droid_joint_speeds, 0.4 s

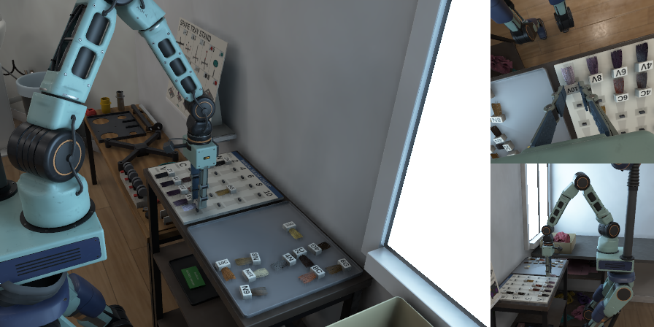R joints -35 30 -23 125 24 29 -5, 404 104 60, 0 0 -100, 2 100 0, 31. Torso joints 361. Base. Camera -31 -864 760, 45 75 -48, 87 -49 5

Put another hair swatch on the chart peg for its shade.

[-0.02, 0.01, 0.02, 0.02, 0.01, -0.03, 0.02, 0.99, 0.000, 0.000, 0.000, 0.000]
